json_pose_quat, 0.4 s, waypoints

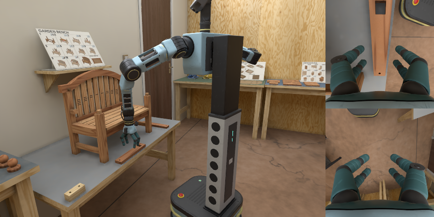R 215 -471 495, 0 0 -100, 100 -1 0, 44, tips 19 -30 131, 19 30 131, -19 30 131, -19 -30 131. L 334 390 73, 0 0 -100, -96 -28 0, 66, tips 19 41 131, 19 -41 131, -19 -40 131, -19 41 131. Base. Camera -678 1105 648, 68 -68 -27, -71 -70 -3
{"right": {"position": [0.215, -0.471, 0.495], "rotation": [0.000, -0.709, -0.705, -0.001], "gripper": 0.044, "thumb": [0.019, -0.030, 0.131], "index": [0.019, 0.030, 0.131], "middle": [-0.019, 0.030, 0.131], "ring": [-0.019, -0.030, 0.131]}, "left": {"position": [0.334, 0.390, 0.073], "rotation": [0.000, 0.801, -0.598, 0.000], "gripper": 0.066, "thumb": [0.019, 0.041, 0.131], "index": [0.019, -0.041, 0.131], "middle": [-0.019, -0.040, 0.131], "ring": [-0.019, 0.041, 0.131]}, "base": [0.000, 0.000, 0.000]}

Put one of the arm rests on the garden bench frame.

{"right": {"ring": [-0.019, -0.029, 0.131]}, "left": {"position": [0.333, 0.389, 0.018], "rotation": [0.000, 0.801, -0.599, 0.000], "gripper": 0.065, "thumb": [0.019, 0.040, 0.132], "ring": [-0.019, 0.040, 0.131]}}
